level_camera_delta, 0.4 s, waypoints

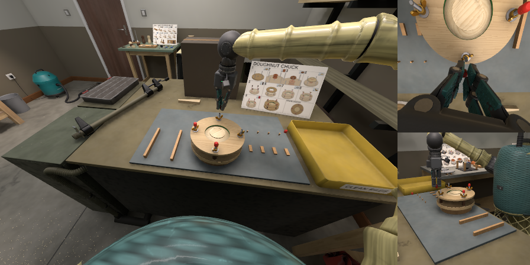R 108 329 538, 0 100 0, -91 -1 42, 9. Camera 516, 0 69 73, 100 0 0

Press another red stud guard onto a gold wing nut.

R491499482500500500497
